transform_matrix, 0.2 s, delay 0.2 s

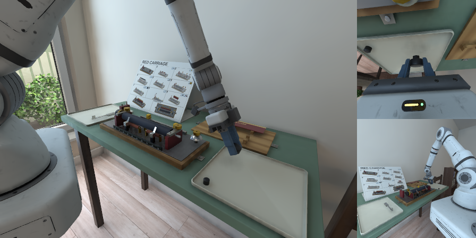R 566 -163 54, 15 -49 -86, 95 30 0, 32. Base. Camera 179 -402 307, 55 75 -37, 81 -58 4
matrix: -0.261 0.953 0.154 0.566 0.815 0.303 -0.494 -0.163 -0.518 -0.004 -0.856 0.054; gripper: 0.032
base: 0.000 0.000 0.000

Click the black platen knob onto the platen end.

matrix: -0.299 0.953 0.054 0.542 0.935 0.304 -0.185 -0.141 -0.192 -0.005 -0.981 0.066; gripper: 0.000
